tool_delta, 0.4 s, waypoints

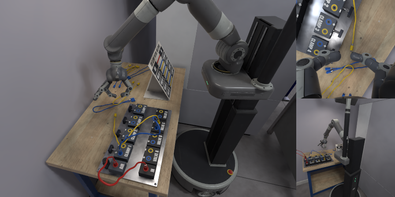R -180 574 687, -2 96 -27, -99 -6 -15, 21, tips 0 -23 157, 30 124 157, 0 21 160, -30 125 157. Base. Camera 747, -1 65 76, 100 2 0

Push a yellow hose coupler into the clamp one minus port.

R449549616500457482499t500500500i500500501m500501500r500500500 B500500500
